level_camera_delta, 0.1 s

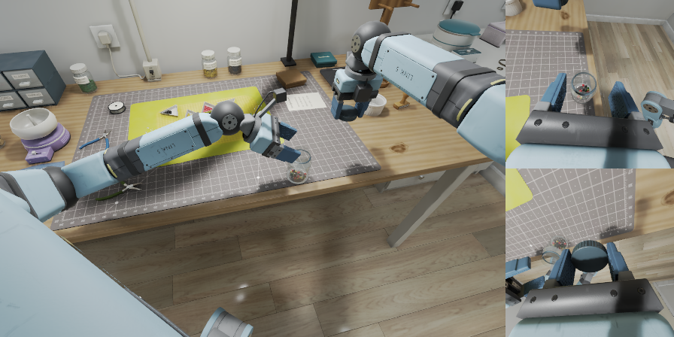R 246 398 551, 0 100 0, 99 0 11, 53. L 95 440 468, 88 47 1, 0 2 -100, 70. Camera 576, 0 75 66, 100 0 0

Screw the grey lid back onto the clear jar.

R500500500500500500490 L485515497500494484511
